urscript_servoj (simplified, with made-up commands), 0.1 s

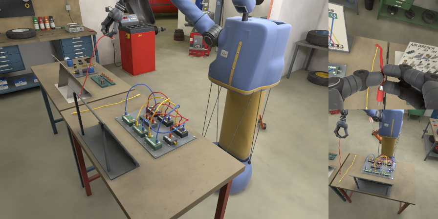R joints 153 44 -141 101 -66 12 -138, 847 -458 501, 51 -14 -85, 2 -98 18, 0, tips 0 -12 159, 15 8 162, -15 10 159. Torso joints 697. Base. Camera 1446 938 830, -52 -68 -51, -80 60 1
servoj([2.6766, 0.7753, -2.4530, 1.7552, -1.1582, 0.2058, -2.4000])
rq_move(255)
set_thumb([0.000, -0.012, 0.159])
set_index([0.015, 0.008, 0.162])
set_middle([-0.015, 0.010, 0.159])
set_torso([0.697])
set_base([0.000, 0.000, 0.0000])

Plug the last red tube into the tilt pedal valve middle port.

servoj([2.6321, 0.8443, -2.4327, 1.8687, -1.1539, 0.1038, -2.3478])
set_thumb([0.000, -0.008, 0.157])
set_index([0.015, 0.003, 0.159])
set_middle([-0.015, 0.008, 0.158])
set_base([0.000, 0.000, -0.0001])
